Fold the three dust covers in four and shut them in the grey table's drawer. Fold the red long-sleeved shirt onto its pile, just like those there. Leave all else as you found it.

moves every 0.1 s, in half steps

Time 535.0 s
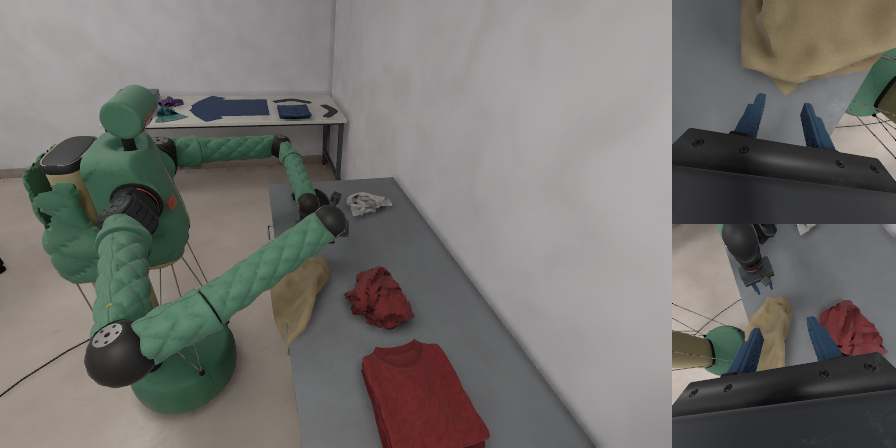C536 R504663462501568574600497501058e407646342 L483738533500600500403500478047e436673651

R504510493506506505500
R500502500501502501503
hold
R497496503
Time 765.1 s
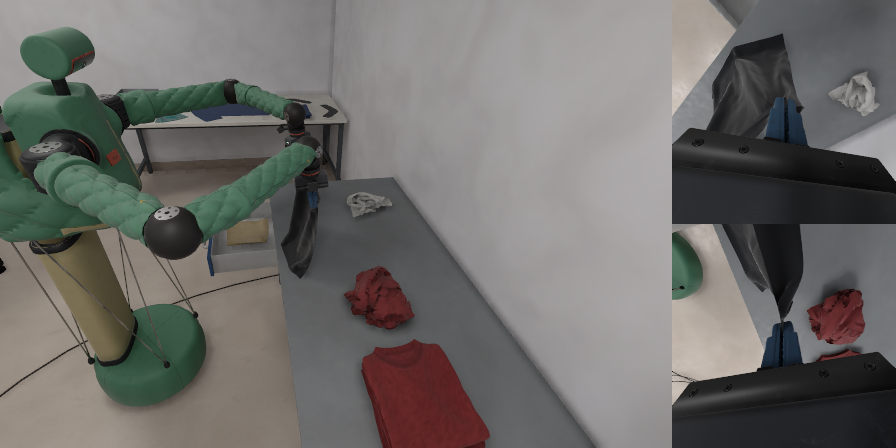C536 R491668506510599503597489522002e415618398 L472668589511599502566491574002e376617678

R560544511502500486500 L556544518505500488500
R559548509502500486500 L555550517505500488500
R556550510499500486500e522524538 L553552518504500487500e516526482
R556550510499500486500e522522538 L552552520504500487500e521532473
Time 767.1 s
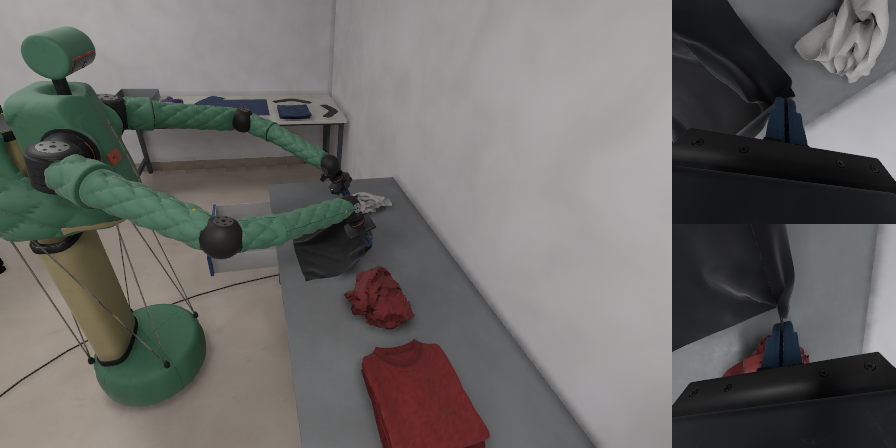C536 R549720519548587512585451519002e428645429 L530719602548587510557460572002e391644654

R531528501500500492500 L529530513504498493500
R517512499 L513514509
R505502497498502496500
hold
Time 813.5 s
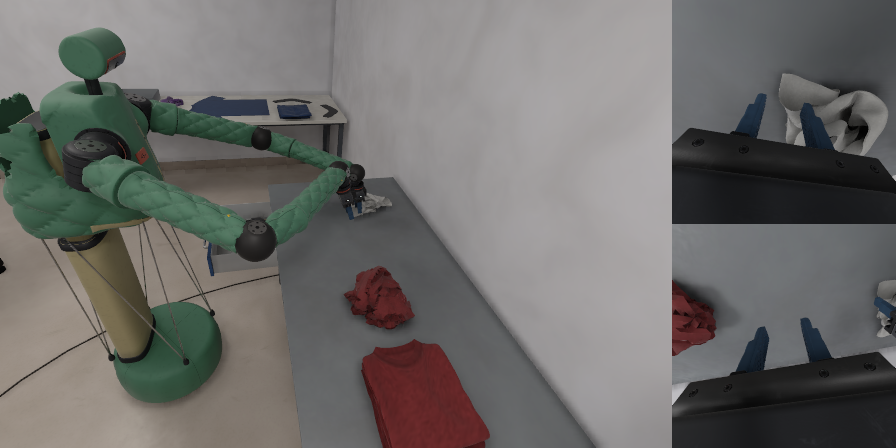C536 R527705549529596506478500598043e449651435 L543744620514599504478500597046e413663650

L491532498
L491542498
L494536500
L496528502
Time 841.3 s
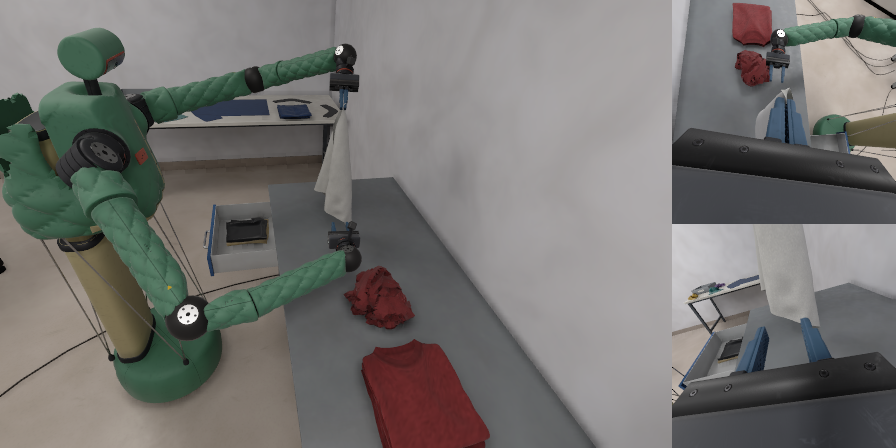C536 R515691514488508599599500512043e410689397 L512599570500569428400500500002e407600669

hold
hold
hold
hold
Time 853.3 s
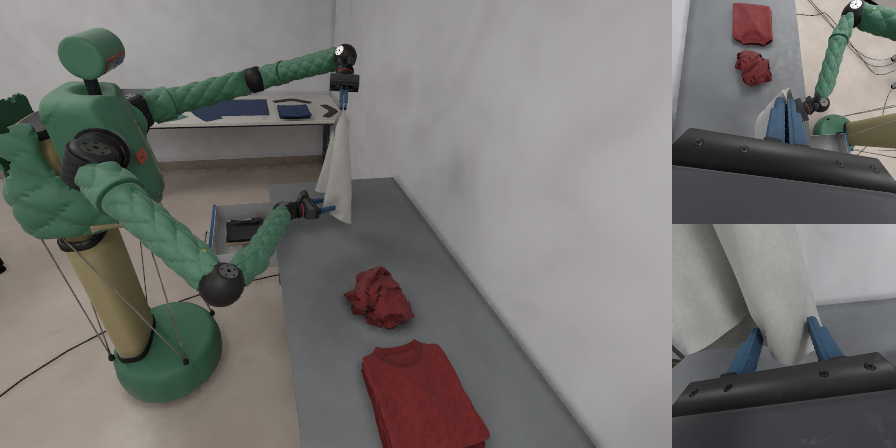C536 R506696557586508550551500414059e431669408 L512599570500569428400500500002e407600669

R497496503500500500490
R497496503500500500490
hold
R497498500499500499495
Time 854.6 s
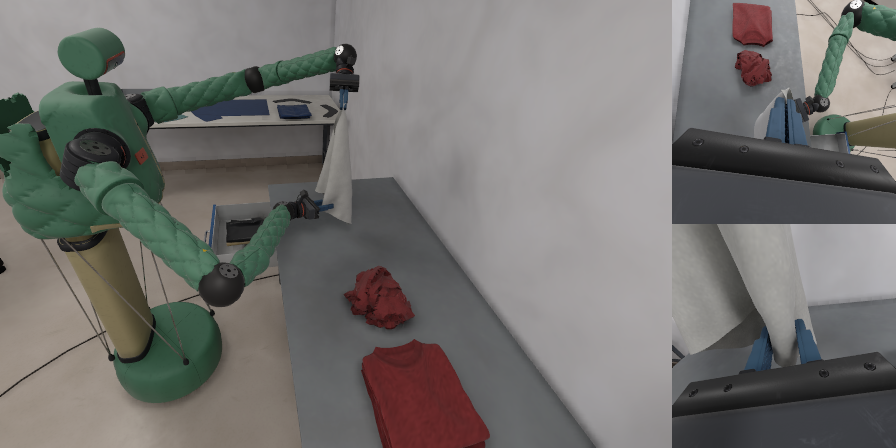C536 R506696557586508550551500414029e431669408 L512599570500569428400500500002e407600669

R499496501500500500490
R499496501500500500490
R497496503500500500496
hold
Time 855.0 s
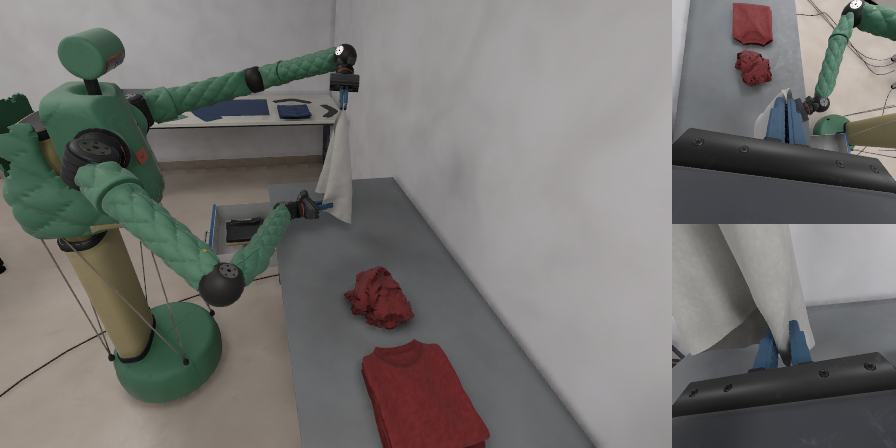C536 R506696557586508550551500414015e431668408 L512599570500569428400500500002e407600669

R496498502500500500492
R497498500501500499492
R497496500501500499495
hold
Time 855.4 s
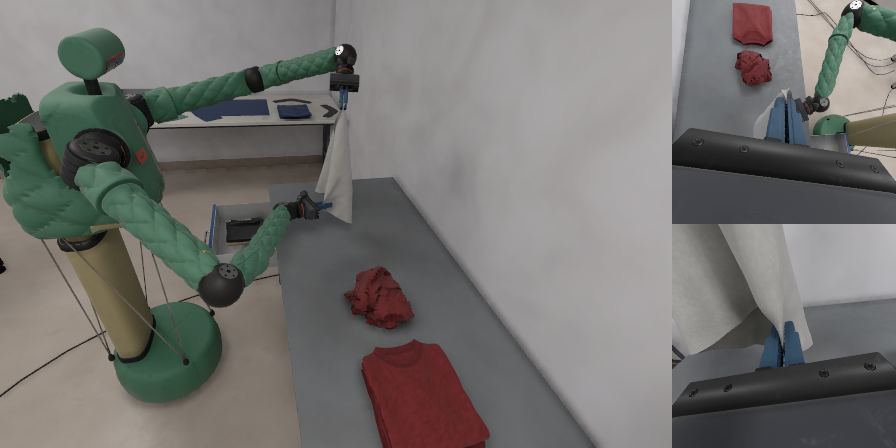C536 R506696557586508550551500414005e430669408 L512599570500569428400500500002e407600669

hold
hold
hold
hold
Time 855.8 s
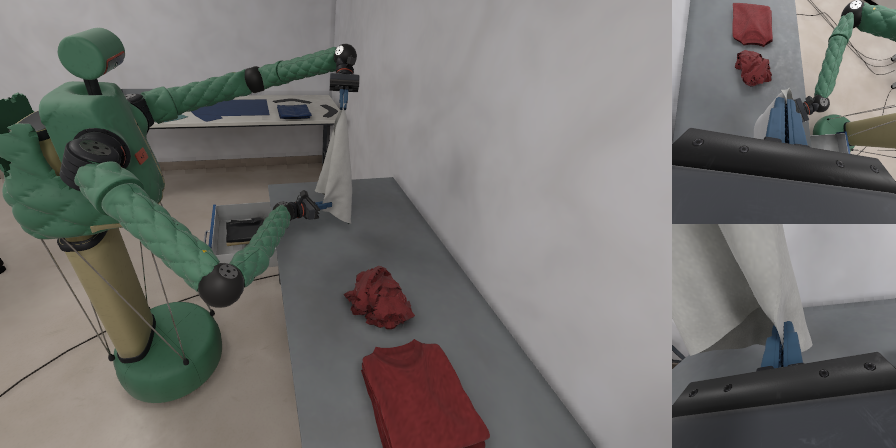C536 R506696557586508550551500414002e430669408 L512599570500569428400500500002e407600669

R501492490497496500500 L495498512
R507486477496490502500 L494500524
R513478458495484503500 L492504539
R516472450495480503500e484446448 L488506546e495508509
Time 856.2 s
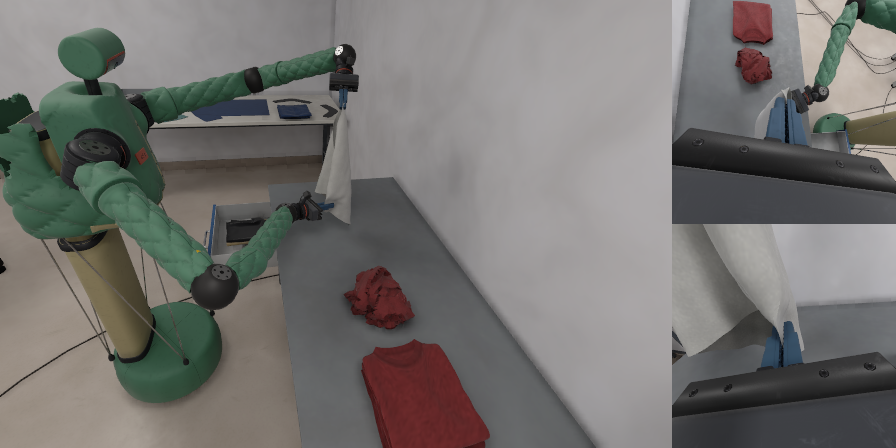C536 R508693551582510557557499418002e429665402 L512600575500569428400500500002e405601671

R518466444495476503500 L489508552
R520464445493476505500 L489508552
R520462445493476505500e483438456 L490516550
R520456448493476505500e491420462 L491518549
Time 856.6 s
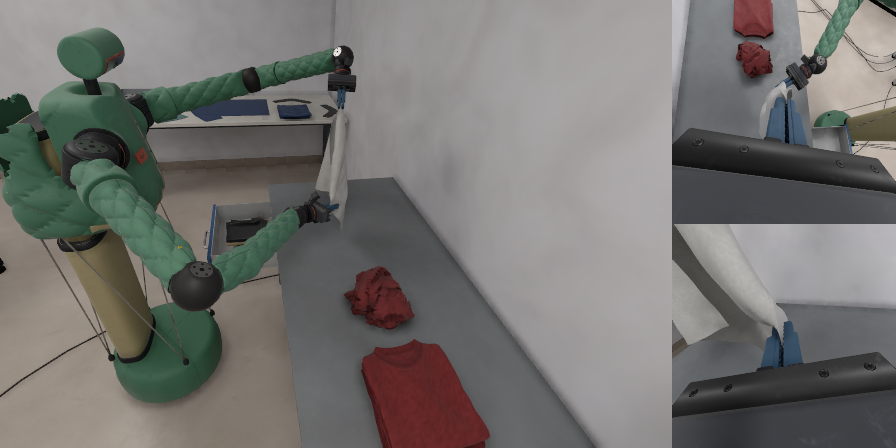C536 R512686540571515569570497428002e424651390 L510603585500569428400500500002e401602677

R520454451493476505500e497412473 L491522546501500501500
R520450451493476505500e497414479 L488526546
R517448457493476505500e496424483 L488526540
R517444457492476503500e495440488 L491530540
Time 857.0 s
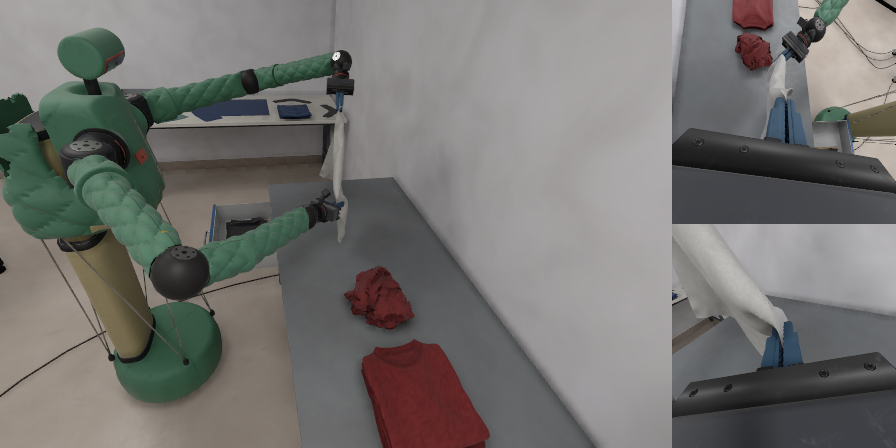C536 R517677529558520579581497441002e421633382 L509609593500570428400499500002e398606682

R519442461492476503500 L491534537
R516442464493476505500 L492536533
R518438468493476505500 L492540530
R515434471493476505500 L493542526
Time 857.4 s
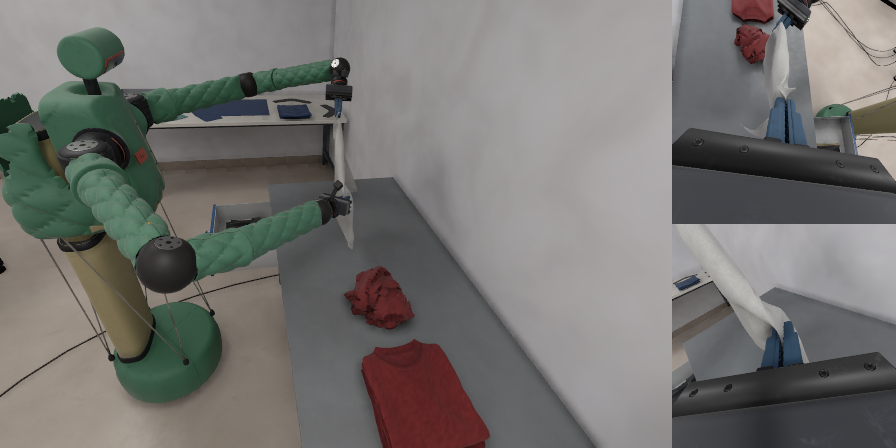C536 R521665522543526586590497456002e417624379 L508617600499570428400499500002e394610687

R514432475493476505500 L493544523
R514432478493476505500 L493546520
R515430481495476503500e517552517 L494544516e501526499
R515428484495476503500e523556523 L495546512e503524497
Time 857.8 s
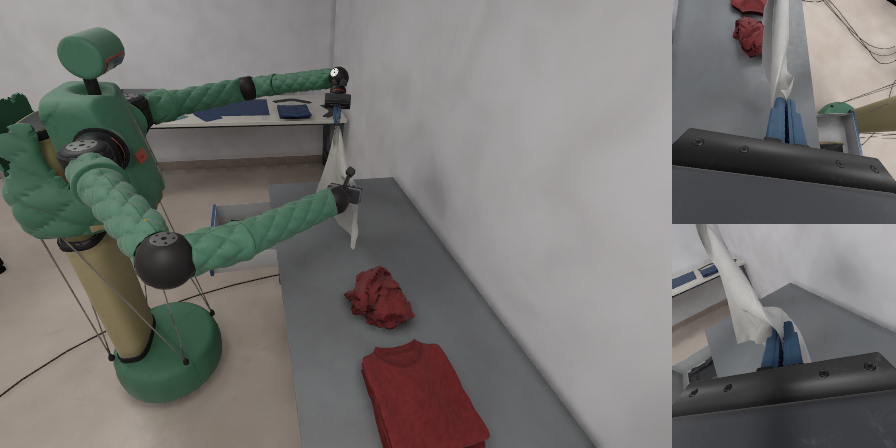C536 R524652518528531591596498471002e417621379 L507627603500570428400500500002e392615689

R516430482493474505500e530548532 L496548507
R513424488493474505500e538512539 L496546502
R508442497495480503500e538502539 L496538502e511526491
R506454500496486502500 L496528504
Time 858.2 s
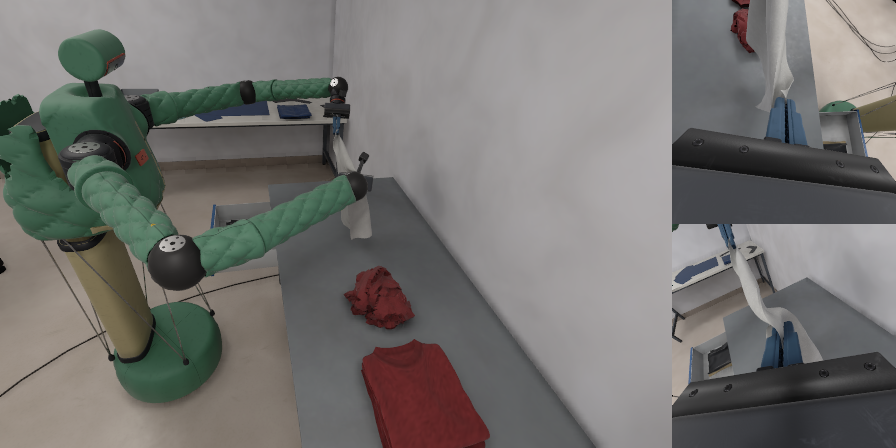C536 R527640515512536593599500487002e421626382 L507636603499570428400499500002e391620691

R500470500 L496508504
hold
hold
hold
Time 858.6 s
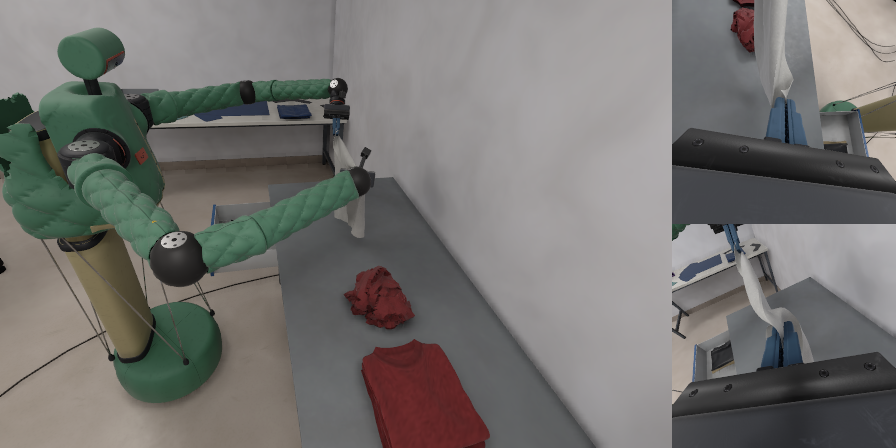C536 R527638515510536593599500489002e422624383 L507637603499570428400499500002e391621691

L497498503
hold
hold
hold
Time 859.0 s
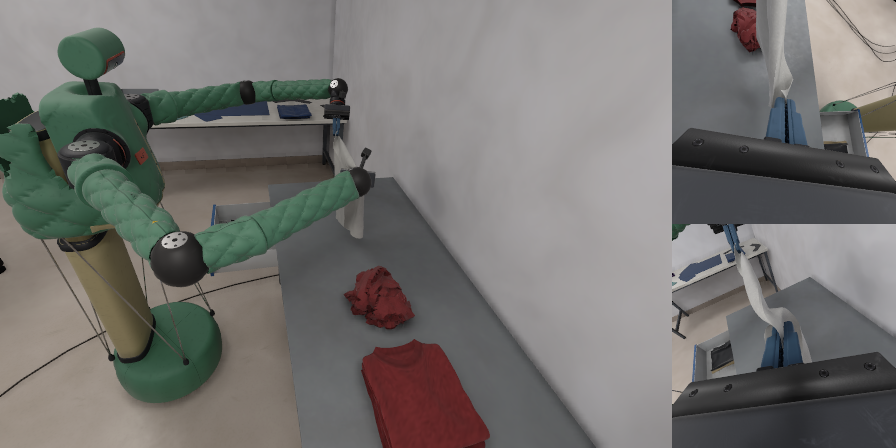C536 R527638515510536593599500489002e422624384 L507638603499570428400499500002e391621691

hold
hold
hold
hold
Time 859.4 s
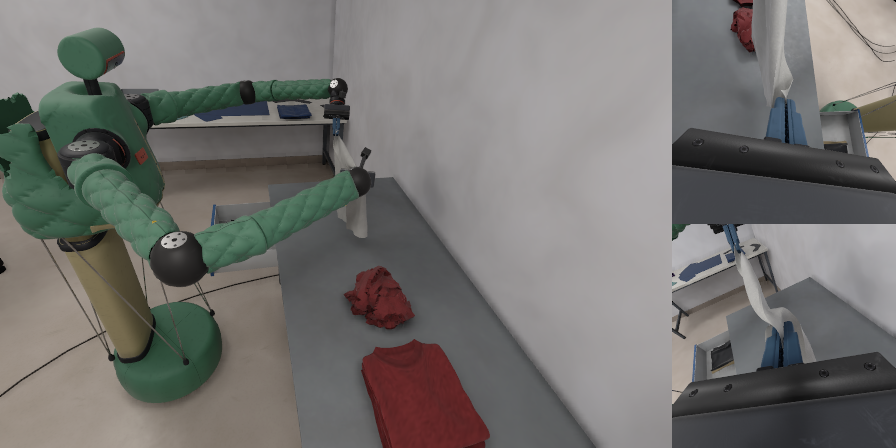C536 R527638515511536593599500489002e422624383 L507638603499570428400499500002e391621691

hold
hold
hold
hold
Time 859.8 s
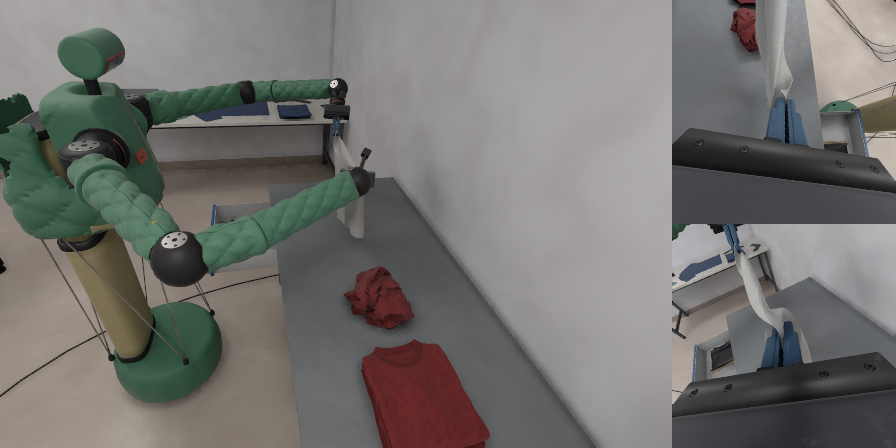C536 R527638515511536593599500489002e422624383 L507638603499570428400499500002e391621691

hold
hold
hold
hold
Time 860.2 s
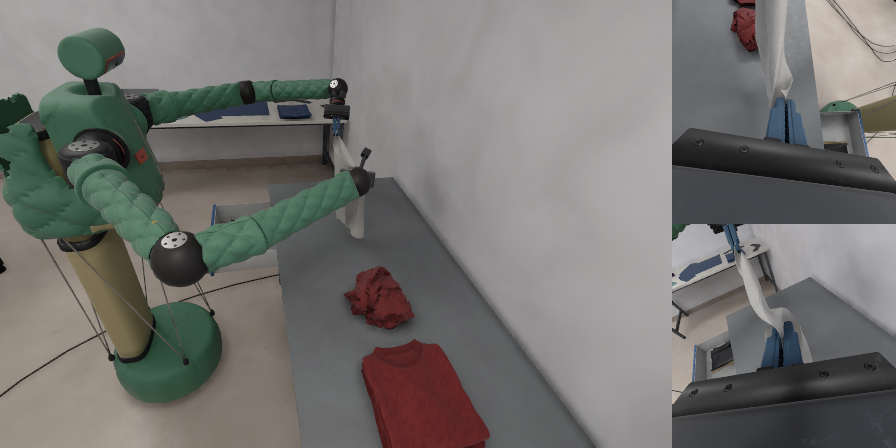C536 R527638515511536593599500489002e422624383 L507638603499570428400499500002e391621691

hold
hold
hold
hold
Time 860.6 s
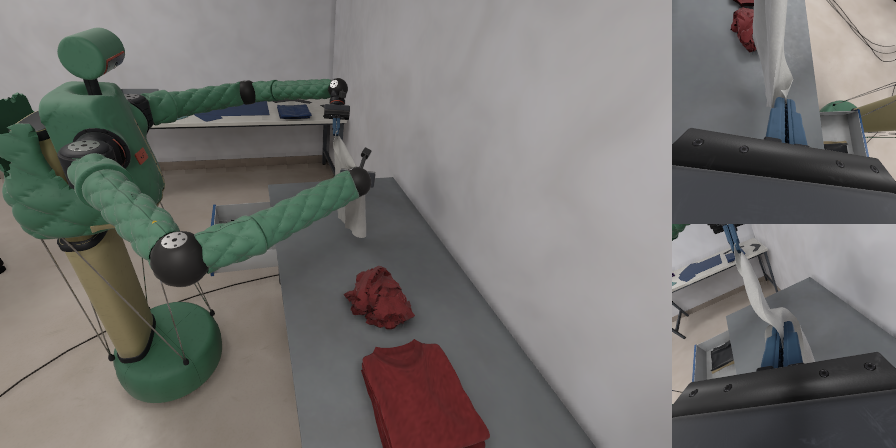C536 R527638515511536593599500489002e422624383 L507638603499570428400499500002e391621691

hold
hold
hold
hold
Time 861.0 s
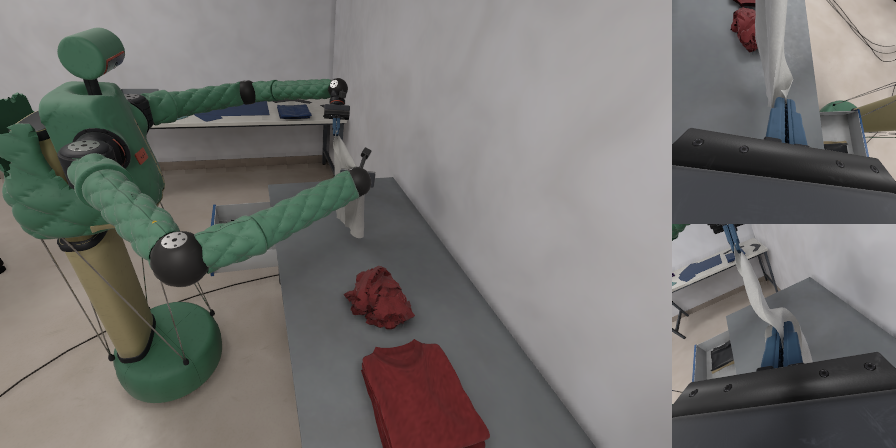C536 R527638515511536593599500489002e422624383 L507638603499570428400499500002e391621691

hold
hold
hold
hold
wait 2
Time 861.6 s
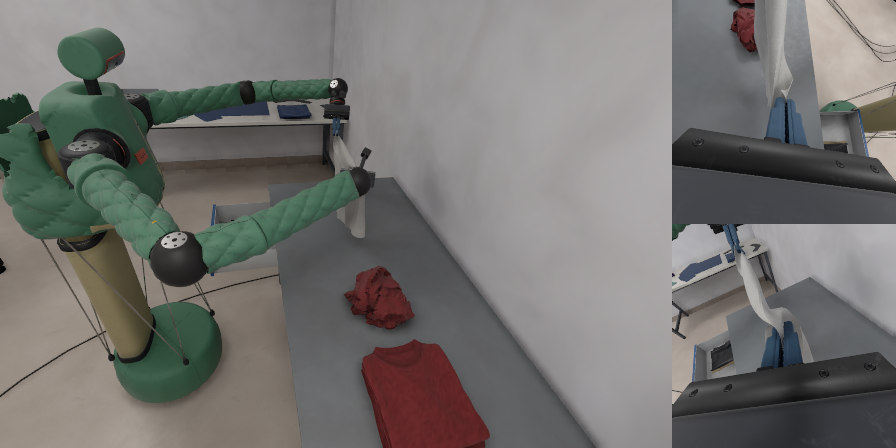C536 R527638515511536593599500489002e422624383 L507638603499570428400499500002e391621691

hold
R510506504 L509506505
R525516509 L523516507
R543532512 L540532512
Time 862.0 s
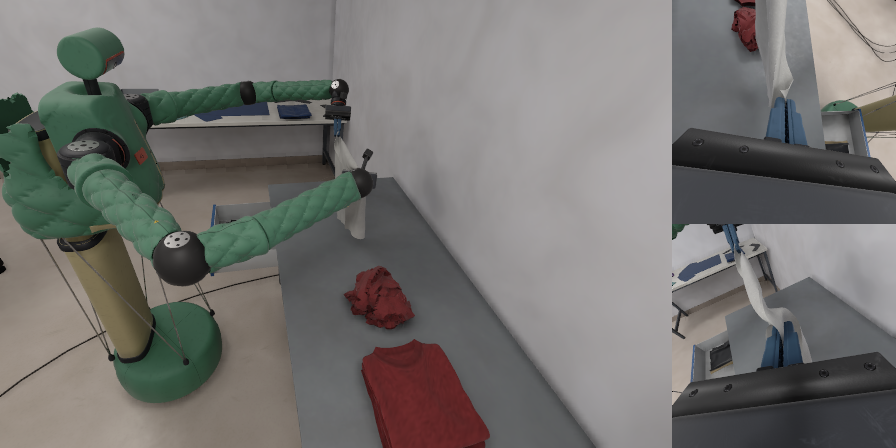C536 R530639515510536593599500489002e424625385 L509639604499570428400499500002e392622689

R555540514 L552540514
R559546515e549552565 L558544517
R556548515 L556546515e552520439
R546554512 L546548514e545520444
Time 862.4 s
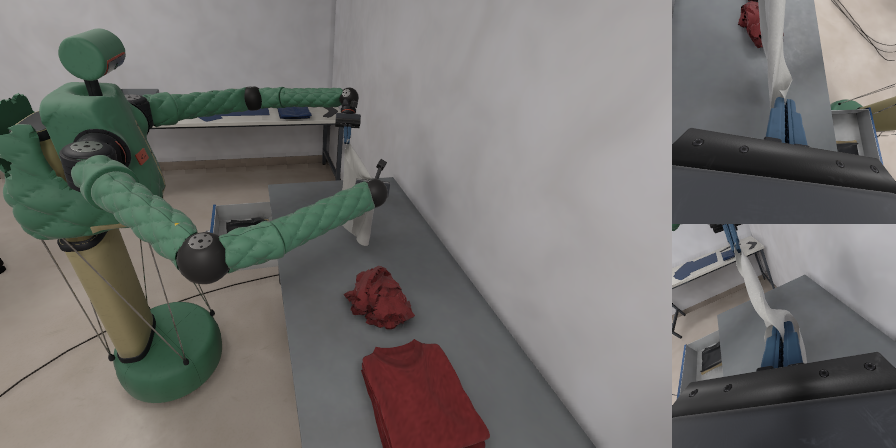C536 R542650518510536593599501489002e431633394 L521649607499570428400499501002e399625682

R536554511 L536552511e540522447
R514560505499498499500 L517558508e533530457
R496560502496498496500 L504560504501500496500
R470552495487494491500 L482554500504504487500
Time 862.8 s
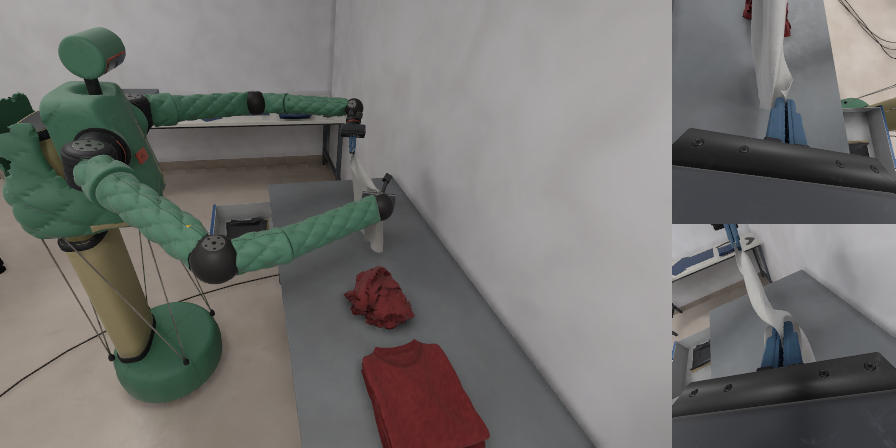C536 R547662519510537592599499490002e433638399 L527661608500570428400500500002e402630678

R446542492479490484500 L461542495507512480500
R430532486475488480500 L443534492509516475500
R421532483472488480500 L431530487508516473500
R421530483471486482500 L428528487508516473500e468522533
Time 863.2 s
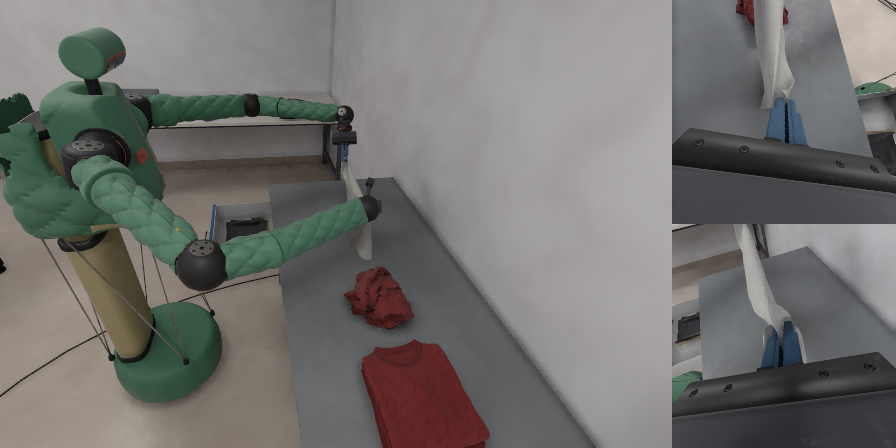C536 R534671516509550586599486498002e428636391 L517669606505573432402516510002e394635687

R424532486471486482500 L431530487509518475500e469518529
R427536486473486482500 L434530487509518475500e468520527
R431544484475488483500 L434534487507516474500e463526529
R434544487484492488500 L434534487507514477500
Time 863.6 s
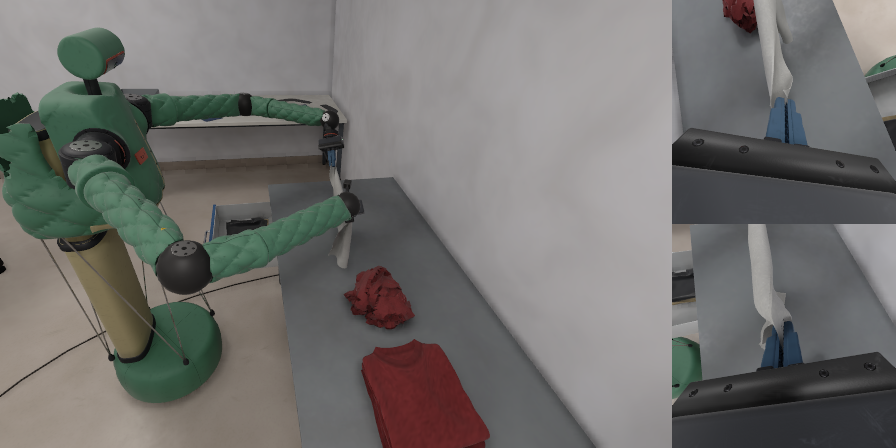C536 R520679513509565576596474511002e422631384 L504676603511576436408533523002e384638696

R438546488 L436538488506512481500
R441552491 L441542488504508490500
R444558490e487516488 L443550489501504496500
R444560490e488520492 L446554489
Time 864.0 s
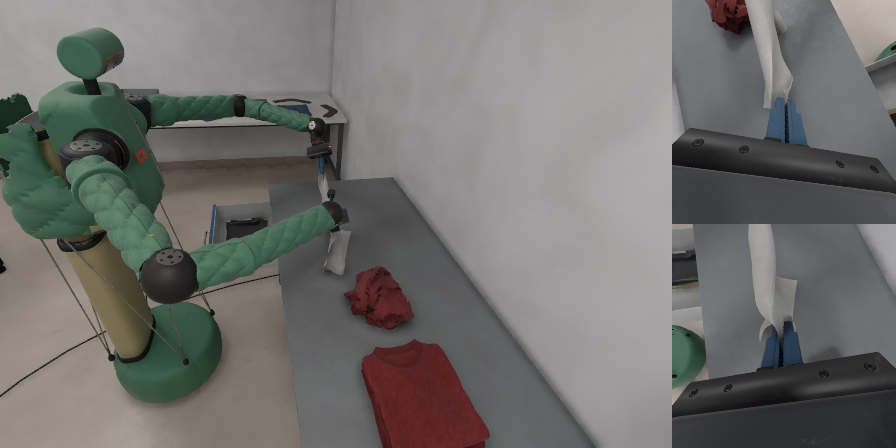C536 R508690511510567574595472513002e417633378 L492685600514577438413540529002e376642702

R446560489e488522492 L446556492
R444560490 L444556490
R446560492 L447556490
R447558490 L447554490e481528507
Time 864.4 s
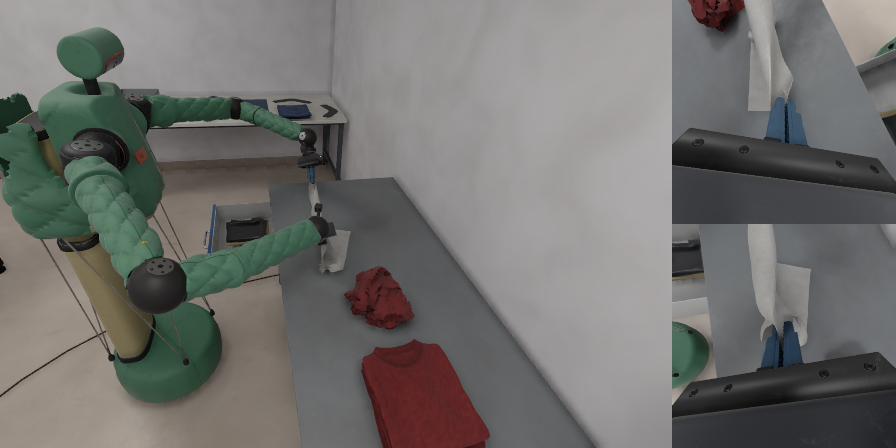C536 R499702509509567574595472513002e411636374 L482696598514577437413540529002e370647705

R446560492 L446556489e485522505
R447558490 L447556490
R446560489 L449554492
R444558490 L447556490
